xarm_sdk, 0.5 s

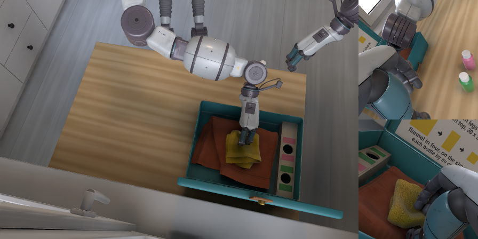R 860 254 818, 26 -5 -96, 94 -20 27, 40, tips 22 28 153, 29 88 154, 6 88 154. L 616 452 960, 1 0 -100, -47 88 0, 49, tips 21 -24 153, 30 -92 154, 6 -93 154. Camera 1217 38 1873, -37 -4 -93, 0 100 -4
right.set_servo_cartesian([860.1, 253.6, 817.8, 164.6, -0.1, 78.1])
right.set_gripper_position(284)
right.move_thumb(22.0, 27.9, 153.0)
right.move_index(29.4, 87.8, 154.0)
right.move_middle(5.9, 88.3, 154.3)
left.set_servo_cartesian([616.5, 451.9, 960.1, -180.0, 0.5, -151.7])
left.set_gripper_position(348)
left.move_thumb(21.0, -23.5, 152.9)
left.move_index(29.8, -92.2, 154.5)
left.move_middle(6.1, -92.9, 154.2)

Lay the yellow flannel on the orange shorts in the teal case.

right.set_servo_cartesian([859.5, 253.0, 851.4, 168.9, 0.0, 78.4])
right.set_gripper_position(281)
right.move_thumb(22.0, 27.9, 153.1)
right.move_index(29.4, 87.6, 154.0)
right.move_middle(5.9, 88.0, 154.3)
left.set_servo_cartesian([616.5, 451.9, 960.0, -180.0, 0.5, -151.7])
left.set_gripper_position(350)
left.move_thumb(21.1, -23.4, 152.9)
left.move_index(29.8, -91.7, 154.4)
left.move_middle(6.1, -93.3, 154.2)
